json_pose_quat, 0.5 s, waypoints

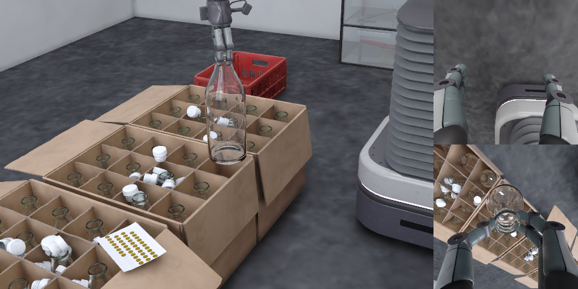R 481 -509 634, 0 1 -100, 72 70 1, 30, tips 0 -23 144, 12 26 146, -12 22 146. L 465 200 347, 0 0 -100, 0 -100 0, 126, tips 0 75 145, 12 -74 147, -12 -74 147. Camera 1603 199 1099, -73 -48 -48, -52 85 -6
{"right": {"position": [0.481, -0.509, 0.634], "rotation": [0.000, -0.389, -0.921, -0.006], "gripper": 0.030, "thumb": [0.000, -0.023, 0.144], "index": [0.012, 0.026, 0.146], "middle": [-0.012, 0.022, 0.146]}, "left": {"position": [0.465, 0.200, 0.347], "rotation": [0.001, -1.000, 0.000, 0.001], "gripper": 0.126, "thumb": [0.000, 0.075, 0.145], "index": [0.012, -0.074, 0.147], "middle": [-0.012, -0.074, 0.147]}}

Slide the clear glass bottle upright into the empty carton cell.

{"right": {"position": [0.478, -0.522, 0.632], "rotation": [0.000, -0.388, -0.921, -0.005], "gripper": 0.015, "thumb": [0.000, 0.002, 0.133], "index": [0.012, 0.002, 0.138], "middle": [-0.012, 0.005, 0.140]}}
